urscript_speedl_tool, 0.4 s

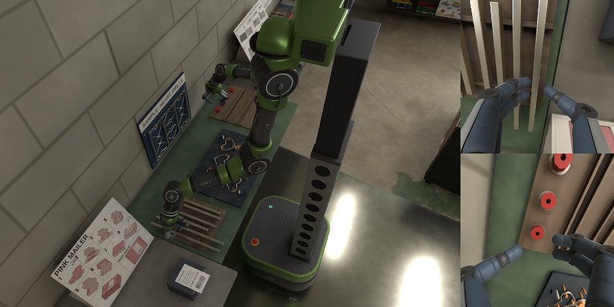R -129 1337 1510, 6 100 0, 100 -6 -3, 42, tips 0 -30 129, 12 29 131, -12 29 131. L -285 1352 713, 3 100 8, -41 8 -91, 22, tips 0 20 146, 12 -19 147, -12 -19 147. Base. Camera 2211, -3 76 65, 100 4 0

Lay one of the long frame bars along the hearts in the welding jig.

speedl(in_tool([0.000, 0.000, 0.000, 0.00, 0.00, 0.00]), a=5) # right
rq_move(170) # right
set_thumb([0.000, 0.000, 0.000]) # right
set_index([0.000, 0.000, 0.000]) # right
set_middle([0.000, 0.000, 0.000]) # right
speedl(in_tool([0.001, -0.013, 0.015, 0.00, 0.00, 0.00]), a=5) # left
rq_move(211) # left
set_thumb([0.000, 0.000, 0.000]) # left
set_index([0.000, 0.000, 0.000]) # left
set_middle([0.000, 0.000, 0.000]) # left
set_base([0.000, 0.000, 0.000])
